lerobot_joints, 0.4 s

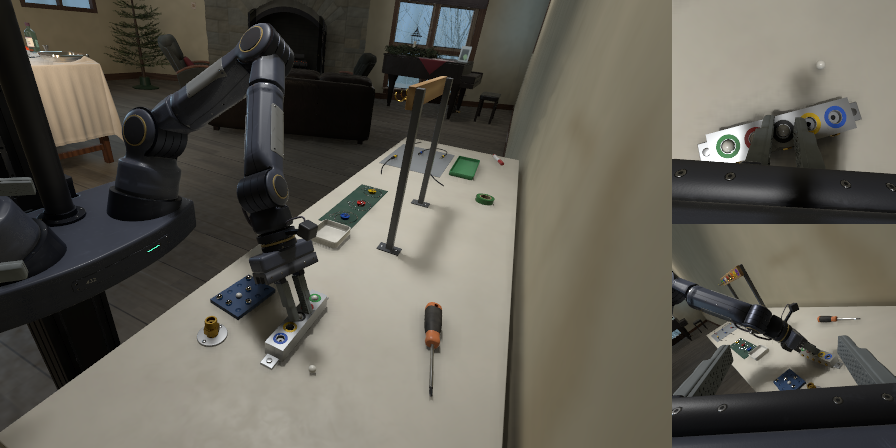R joints 44 2 1 131 71 81 56, 362 -217 279, 57 82 -7, 75 -56 -36, 110. L joints 3 50 24 101 91 -30 65, 566 50 44, 48 -17 -86, -34 -94 0, 20. Torso joints 535. Camera 797 -365 493, -34 80 -49, 89 44 9
{"right_j1.pos": 44.4, "right_j2.pos": 2.0, "right_j3.pos": 0.6, "right_j4.pos": 131.3, "right_j5.pos": 70.9, "right_j6.pos": 80.7, "right_j7.pos": 55.9, "right_grip.pos": 100, "left_j1.pos": 2.5, "left_j2.pos": 50.2, "left_j3.pos": 23.7, "left_j4.pos": 101.4, "left_j5.pos": 90.9, "left_j6.pos": -29.6, "left_j7.pos": 64.9, "left_grip.pos": 18, "t1.pos": 534.8}

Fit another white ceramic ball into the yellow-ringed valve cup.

{"right_j1.pos": 44.4, "right_j2.pos": 2.0, "right_j3.pos": 0.6, "right_j4.pos": 131.2, "right_j5.pos": 70.9, "right_j6.pos": 80.7, "right_j7.pos": 55.9, "right_grip.pos": 100, "left_j1.pos": 2.3, "left_j2.pos": 50.1, "left_j3.pos": 24.2, "left_j4.pos": 100.8, "left_j5.pos": 92.2, "left_j6.pos": -30.2, "left_j7.pos": 63.6, "left_grip.pos": 24, "t1.pos": 534.8}
